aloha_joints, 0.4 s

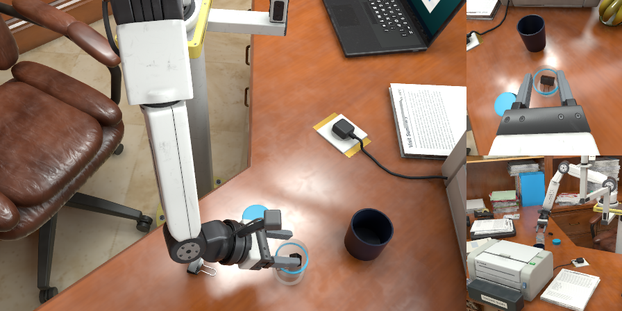R joints -14 65 96 79 63 20, 491 268 99, -23 84 -49, 96 27 2, 40. Camera 808 212 778, -59 -7 -80, -11 99 0
[-0.250, 1.138, 1.677, 1.384, 1.095, 0.351, 0.59]

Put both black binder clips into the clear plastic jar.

[-0.224, 0.951, 1.848, 1.368, 0.945, -0.185, 0.82]
